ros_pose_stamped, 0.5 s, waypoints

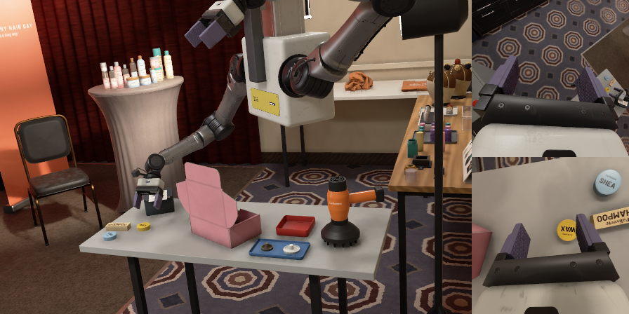R 461 -369 103, 43 51 -74, 76 -65 -1, 76. L 415 379 752, 82 0 -57, 1 -100 0, 94. Base. Camera 822 1564 830, -35 -89 -28, -91 39 -11
right_pose: {position: {x: 0.4610, y: -0.3689, z: 0.1034}, orientation: {x: -0.848, y: -0.389, z: -0.326, w: 0.152}}
right_gripper: {position: 0.0763}
left_pose: {position: {x: 0.4146, y: 0.3787, z: 0.7525}, orientation: {x: -0.887, y: -0.002, z: -0.463, w: 0.002}}
left_gripper: {position: 0.0940}
base: {forward: 0.0000, left: 0.0000, turn_left: 0.000}

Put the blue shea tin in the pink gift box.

right_pose: {position: {x: 0.5988, y: -0.3937, z: 0.0811}, orientation: {x: -0.897, y: -0.285, z: -0.321, w: 0.102}}
left_pose: {position: {x: 0.4147, y: 0.3787, z: 0.7526}, orientation: {x: -0.887, y: -0.002, z: -0.463, w: 0.001}}
base: {forward: -0.0001, left: -0.0001, turn_left: 0.000}
